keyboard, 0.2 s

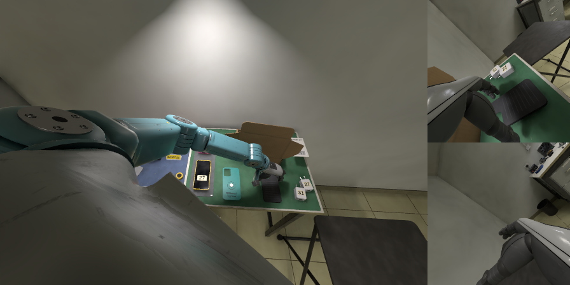R 497 625 -282, 12 -11 99, 99 11 -11, 96, tips 15 -12 123, 21 106 124, 4 106 125. L 245 689 324, 0 100 1, -99 0 -11, 89, tips 15 5 125, 21 -99 125, 4 -99 126. Base. Head 42 52. Camera 728, 0 79 61, 100 0 0

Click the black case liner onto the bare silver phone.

L> d6 f5 s4 k1 e4 x1
